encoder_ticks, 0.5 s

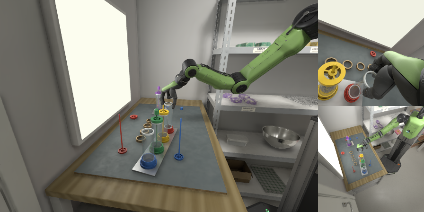R joints 24 30 87 -89 51, 558 -439 169, 0 1 -100, 54 -84 0, 38, tips 15 17 124, 24 70 125, 5 70 125, -10 43 56. Torso joints 819. Base. Camera 846 232 412, -31 -89 -32, -94 33 0
2319,2390,3040,1040,2624,38,15,17,124,24,70,125,5,70,125,-10,43,56,819,0,0,2048

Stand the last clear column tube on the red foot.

2309,2382,3007,1084,2615,23,17,54,113,21,51,120,6,52,119,-10,43,56,818,0,0,2048
